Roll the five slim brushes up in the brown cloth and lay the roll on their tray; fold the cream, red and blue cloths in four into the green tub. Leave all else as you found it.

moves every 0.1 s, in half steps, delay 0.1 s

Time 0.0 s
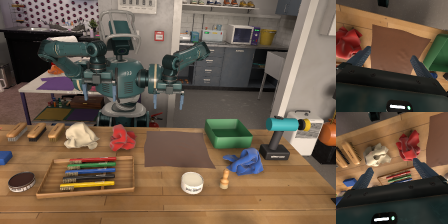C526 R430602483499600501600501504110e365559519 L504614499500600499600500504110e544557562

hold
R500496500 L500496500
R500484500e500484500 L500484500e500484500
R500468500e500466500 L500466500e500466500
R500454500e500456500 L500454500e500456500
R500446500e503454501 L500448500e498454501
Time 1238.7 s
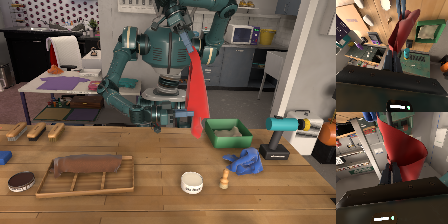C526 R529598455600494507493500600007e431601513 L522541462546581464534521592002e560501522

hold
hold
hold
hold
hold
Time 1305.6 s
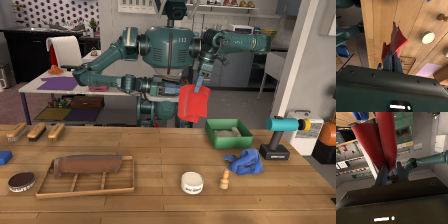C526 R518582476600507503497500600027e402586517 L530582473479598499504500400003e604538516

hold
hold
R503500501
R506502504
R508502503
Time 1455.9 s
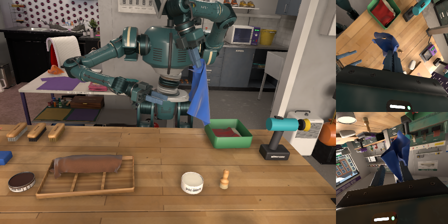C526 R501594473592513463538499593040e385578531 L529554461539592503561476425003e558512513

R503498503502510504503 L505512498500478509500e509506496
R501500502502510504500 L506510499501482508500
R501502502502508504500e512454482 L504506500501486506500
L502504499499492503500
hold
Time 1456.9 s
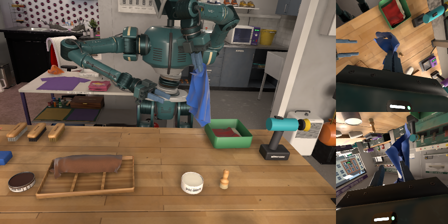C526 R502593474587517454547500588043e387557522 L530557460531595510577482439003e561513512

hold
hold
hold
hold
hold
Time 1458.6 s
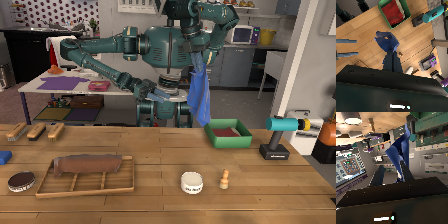C526 R502593474587517454547500588043e387557522 L530557460531595510577482439003e561513512

hold
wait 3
R508498503500504500497
R515498509499510498495
R520498511497514497500
R523498512497514497500
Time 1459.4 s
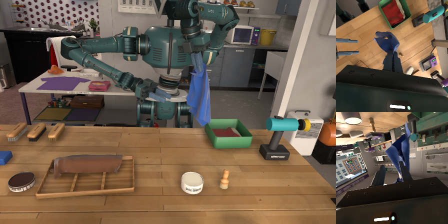C526 R504593475586516451550500587038e389555520 L530557460531595510577482439003e561513512

R525498513498516496500
R525498513498518496496
R524498509497516497500
R523500507497516499500
R523500503499514498500
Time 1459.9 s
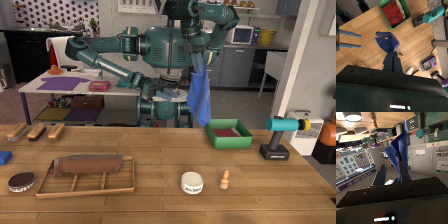C526 R510592478577512438562500578034e399554512 L530557460531595510577482439003e561513512

R522500499499514498500
R522498495499514498500
R523500497499514498497
R520500496499512498500
R517500495498512501500
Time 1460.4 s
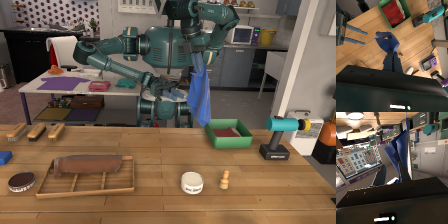C526 R516592478569511429572500570034e411557505 L530557460531595510577482439003e561513512

R514500496500510500500
R513500499500506500500
R506500499500504500500
hold
hold
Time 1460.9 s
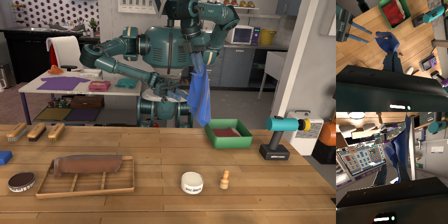C526 R520592477563510423578500563031e418559501 L530557460531595510577482439003e561513512

R503500497500500500495
R505500491500500500492
R508502488
R510502487
R511502486
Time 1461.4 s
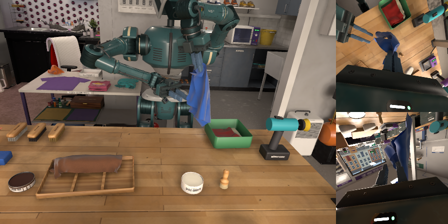C526 R520592476562510422578500563023e418559501 L530557460531595510577482439003e561513512

R511502484
R512502484
R514502483e513492494
R513502485
R510502489
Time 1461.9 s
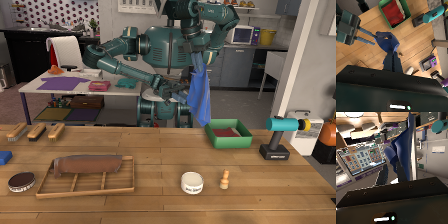C526 R524593471562510423578500563023e422558500 L530557460531595510577482439003e561513512

R504500494
hold
hold
R500500500
hold
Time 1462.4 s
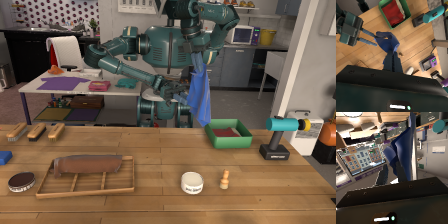C526 R525593470562510423578500563023e423558500 L530557460531595510577482439003e561513512

hold
hold
hold
hold
R502500499500500500494
R501500497500500500489
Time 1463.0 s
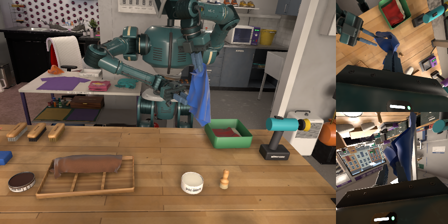C526 R525593470562510423578500563023e423558500 L530557460531595510577482439003e561513512

R501500497
hold
R502500499500500500497
hold
hold
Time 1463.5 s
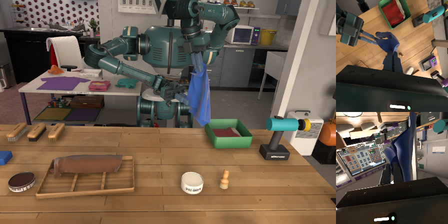C526 R526593469562510423578500563009e423558500 L530557460531595510577482439003e561513512

hold
R500500500500500500497
hold
R500500500500500500506
hold
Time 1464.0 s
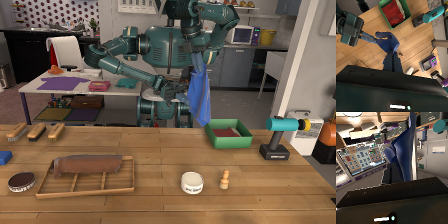C526 R526593469562510423578500563002e423558500 L530557460531595510577482439003e561513512

hold
R500500500500500500497
hold
hold
hold
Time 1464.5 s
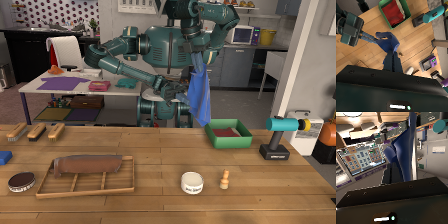C526 R526593469562510423578500563002e423558500 L530557460531595510577482439003e561513512

hold
hold
hold
hold
hold
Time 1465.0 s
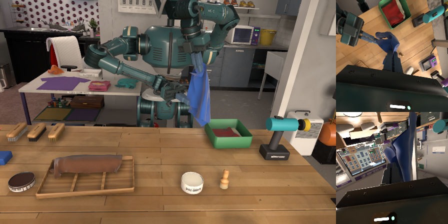C526 R526593469562510423578500563002e423558500 L530557460531595510577482439003e561513512

hold
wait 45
R486500504500492500500 L499502498498500501500
R473498508501486502500 L498504496497500503500
R462498508502482504500 L496504495493500505500
R458498508503476503500 L496504495493500505500
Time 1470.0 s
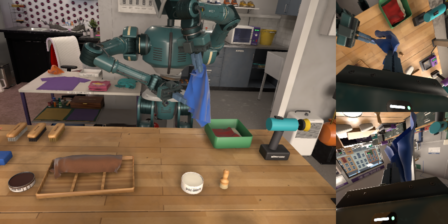C526 R522593470567511427573500568002e418557501 L530557460529595509577482439003e561513512

R456498509503474503500 L498504495492500508500
R454498509503474503500 L497504493492500508500
R456498509503474503500 L497504493492500506500
R460498504503474501500 L495506493492500506500
R466498502500474500500 L495506493492500508500
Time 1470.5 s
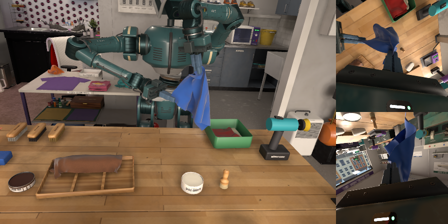C526 R510592472583515446555500583002e398553512 L529559458524597501578482440003e565512513

R472500501500474500500 L497506493492500508500
R481500502500478500500 L497506493493500505500
R485504500500486500500 L496504495495500504500
R489504500500488500500 L498502496497500503500
R489502500500488500500e501602541 L498502496496500502500
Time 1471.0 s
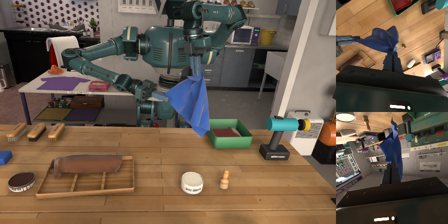C526 R504592472591515462538500592002e387568524 L527560456518598495579483441003e569512514

R481502495500488500500e507592541 L498504495495500502500
R477500497499484498500e510572533 L496506491492500506500
R478500499499480498500 L495506489492502506500
R480498500499482498500 L495508489492502506500
R483494501502488499500 L495506489492500506500
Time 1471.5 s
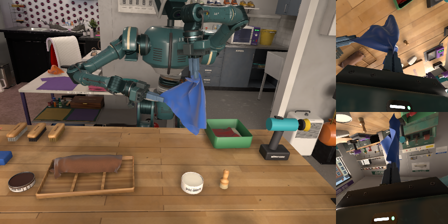C526 R499592471596515476524500597002e389589533 L525563455513599489580483442003e571512514

R484490503503492503500 L495506489492500506500
R484484503504492509500 L495506489490500507500
R486476504505492517500 L494508487490500507500
R489468505509494525500 L494506487492500506500
R491464504510494528500 L493508488492500506500
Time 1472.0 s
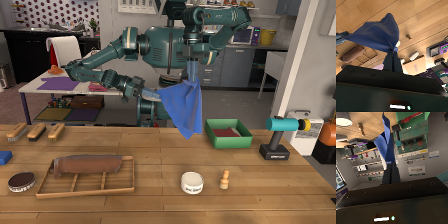C526 R494588472595526484517498599002e387585532 L523565452506598481581484443003e574513514

R491460504510496533500 L491508489492500508500
R491458504511496535500 L492510491492500508500e508498503
R493456503512496532500 L492508491492500506500
R493458503511496530500 L490506491492500506500
R493460503509496531500 L489508490492502508500
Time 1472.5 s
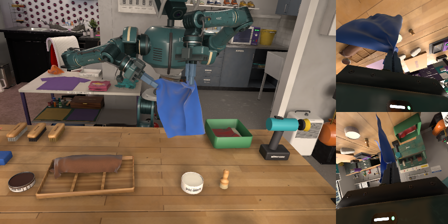C526 R492577473584554492515492599002e388568523 L521567449500596473582484444003e576513514

R495458502510496528500e525442467 L489508490492502508500
R495456502510496528500e529444467 L489506490492500508500
R495454502508496529500e538450466 L490504491490500507500
R495452502508496529500e539444470 L490504491490500507500
R495450502510496528500 L489504490492500508500
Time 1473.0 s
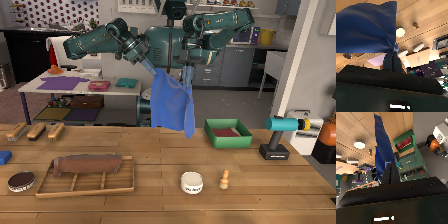C526 R490565473565576500514488598002e396554514 L518569446494594465582485445003e578514514

R495452502509496526500 L489506490494500507500
R495456502509496525500 L492506491493500505500
R495460504507496521500e535448489 L494506492493500503500
R495466504505496515500 L499506492495498502500
R495476504502498510500 L503508492496498502500
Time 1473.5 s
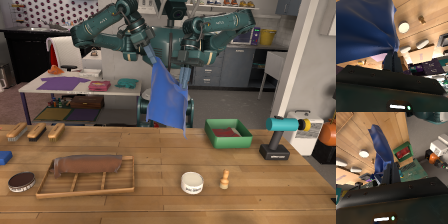C526 R489555473547588508514483598002e407539508 L515569444488591461582487445003e579515514

R497488503502498504500
hold
R497494503
hold
hold
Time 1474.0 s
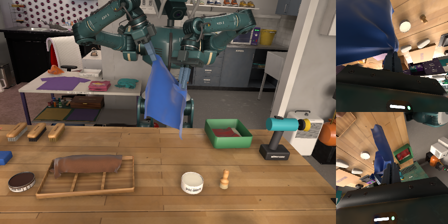C526 R488552473542590509515483597002e410536507 L514569444486590460583488445003e580515514

hold
R497490503 L501514502
R497486503 L496522511
R495484504 L492526517
R495484504 L489528520
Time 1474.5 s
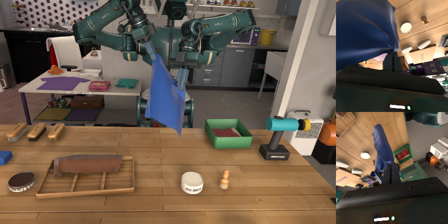C526 R488551473542590509515483597002e410536507 L512571446486590460583488445003e579515514

R496486502 L490526517
R498488501 L496522511498500496510
L502516504498500496507
R499490503
L500502500499500498497
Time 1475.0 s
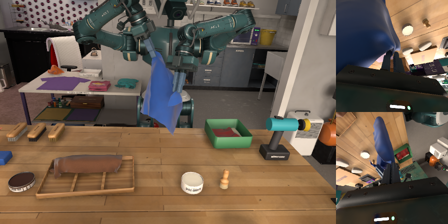C526 R488549474542590510514483597002e411535507 L510576450487590459583487446009e579515514

hold
L500500500500500500507
R500502500 L500500500
hold
L500500500500500500508
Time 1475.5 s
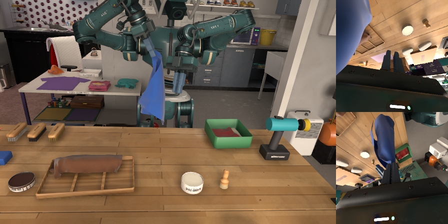C526 R488549474543590510514483598002e410535508 L510576450487590459583487446009e579515514

hold
L500500500500500500509
hold
hold
hold
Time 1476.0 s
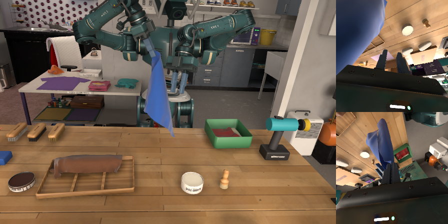C526 R488549474543590510514483598002e410535508 L510576450487590459583487446026e579515514

hold
hold
R500498500500508500500 L504500500502502499500
R499496498502514499500 L508502499503504501500
R500494496501520497500 L512502497503506501500e512502501
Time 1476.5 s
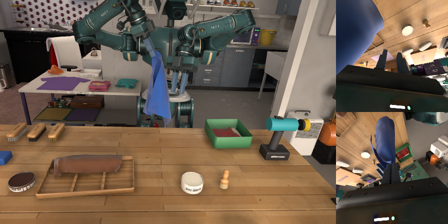C526 R488549474543590508518483597002e410535508 L511576450487591460582487445026e579515514

R500494496499524498500 L514504498504508500500e513504501
R499494498500528500500 L516502497505510502500e518510501
R498494496501530497500 L519504498505510502503
R500494496501530497500 L520504496505510502500
R498492496501532497500 L520504496507512501500
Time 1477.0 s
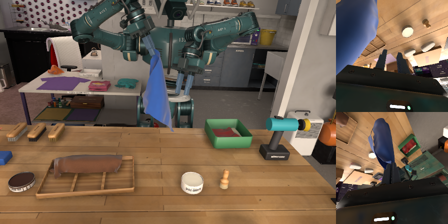C526 R488547473545589499538482591002e407534510 L515577449483592464578490438028e583518514

R498492496501534497500e487482515 L519504498507512501500
R498492495501534497500e489484514 L519504498505512502500
R500492496499534498500 L519504498503512503500
R500494496499534498500 L519506498503512503500
R500494496501534497500 L516506497503512503500
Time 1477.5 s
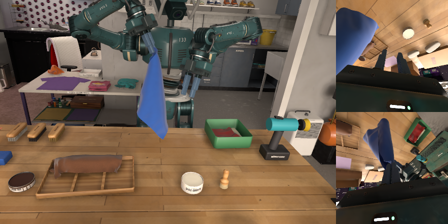C526 R487545471545588485564480574002e404530513 L520578448478593471571495429029e589522514

R500494496501532497500 L513506499502514504500
R500494496499532498500 L512506501500514504500
R500496496500530500500 L512506503497514508500
R500496496499530498500 L511506504496516511500
R502494495499530498500 L510508507492518512500
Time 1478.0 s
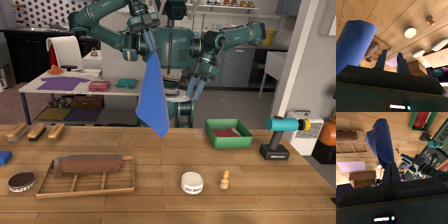C526 R487544470539588471585479549002e404527515 L524579448469592475560499420029e594526514

R501494493497530499500e507478506 L510510509490518513500
R502496495497530499500 L511510510489520516503
R503496497497532499500 L510510513487520519500
R504496494498532501500 L508512514487520521500
R504496494498530501500 L508512514487520521500e540536522
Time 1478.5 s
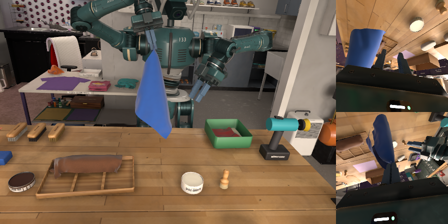C526 R488543469529586459595479522002e406522516 L527582451451583473544497410032e606534518

R504496494497530499500 L508512514485520522500e539538524
R502496495496532500500 L506512515486520523500e536544523
R502496495496532502500 L506512515488518523500
R504496494498530501500 L506512515488516523500
R504498494498530501500 L504512514490514522500
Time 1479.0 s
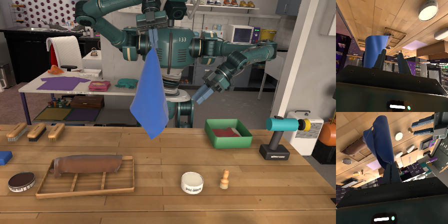C526 R489542467515585450598479494002e411517516 L529585455430567475528493404032e616546525

R502496495498530501500 L503512512492512521500
R502498495498530501500 L500512511494510522500
R502496495496530502500e529478502 L500514511496508521500
R502496495496532502500 L498514510498508521500
R502496495498532501500 L496512511498508521500
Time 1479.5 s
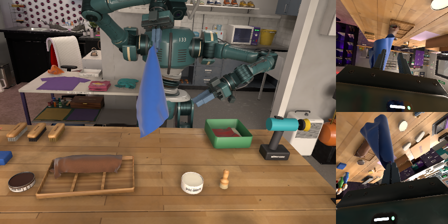C526 R490541465499584446592480466002e419512515 L529589458416550479520492402032e621558530

R504498494498532501500 L494514511499506522500
R503498492498534501500 L491516510500506524500
R504498494498536501500 L490516511502508523500
R504498494497536503500 L488516512502508525500
R504498494497534503500e545484502 L488516512500508526500e486562508
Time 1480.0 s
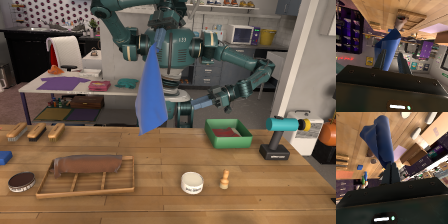C526 R491540464481583448576480439002e429508514 L527593461406531485514495401032e621569532

R504498494498532501500e543478509 L488516512500508524500e482568508
R503496497498532501500e543476514 L487516510502508523500e479562507
R502496495496530502500e544476516 L487514510503506521500e476558506
R504498494498528501500e543480514 L489514509502506519500e475554509
R503498497498524501500 L491514508502506519500e476546506
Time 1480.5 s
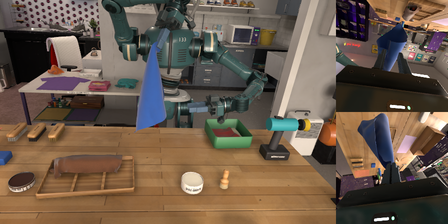C526 R491540462464582455555479419002e441502517 L524597464401510492508499400032e616586534

R503498497499522503500e534492509 L490512507501506517500e477538503
R501500497499518503500 L492508506499504513500e480532504
R501498497498514501500e524494509 L495506504500502511500e484526503
L497504503501502506500
R502498499500502500500
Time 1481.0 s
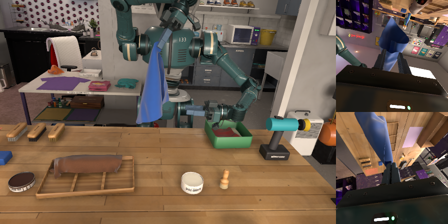C526 R492539461456581461540479411002e450500519 L522600466400496496504500400032e611596535

R500500500
hold
hold
hold
hold
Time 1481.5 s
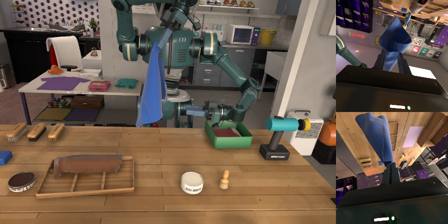C526 R492539461456581461540479411002e451500519 L522600466400496496504500400032e610596535

hold
hold
hold
hold
hold
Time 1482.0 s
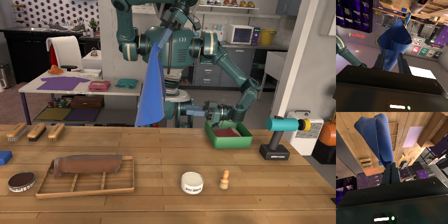C526 R492539461456581461540479411002e451500519 L522600466400496496504500400032e610596535

hold
hold
hold
hold
hold
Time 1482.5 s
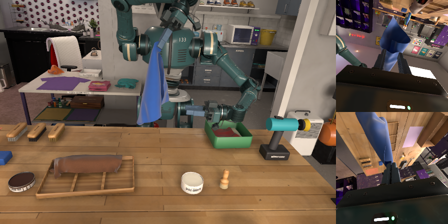C526 R492539461456581461540479411002e451500519 L522600466400496496504500400032e610596535

hold
hold
hold
hold
hold
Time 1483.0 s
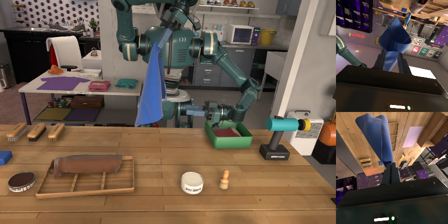C526 R492539461456581461540479411002e451500519 L522600466400496496504500400032e610596535

hold
hold
hold
hold
hold
